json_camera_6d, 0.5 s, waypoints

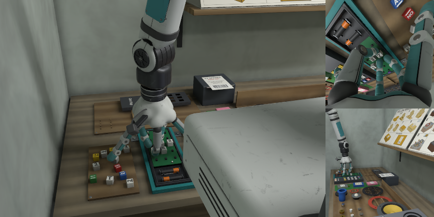R -22 96 751, -1 84 54, -18 -54 82, 20, tips 0 -18 146, 108 -35 133, 11 15 147, -11 15 147, -112 -36 130. Base. Camera 1289, 0 -89 -46
{"arm": {"position": [-0.022, 0.096, 0.751], "rotation": [-0.984, 0.087, -0.156, -0.178, -0.536, 0.825], "gripper": 0.020, "thumb": [0.000, -0.018, 0.146], "index": [0.108, -0.035, 0.133], "middle": [0.011, 0.015, 0.147], "ring": [-0.011, 0.015, 0.147], "little": [-0.112, -0.036, 0.130]}, "base": [0.000, 0.000, 0.000]}

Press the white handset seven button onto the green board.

{"arm": {"position": [-0.021, 0.088, 0.747], "rotation": [-0.984, 0.087, -0.156, -0.178, -0.536, 0.825], "gripper": 0.020, "thumb": [0.000, -0.018, 0.146], "index": [0.112, -0.036, 0.130], "middle": [0.011, 0.014, 0.147], "ring": [-0.011, 0.015, 0.147], "little": [-0.114, -0.037, 0.128]}, "base": [0.000, 0.000, 0.000]}
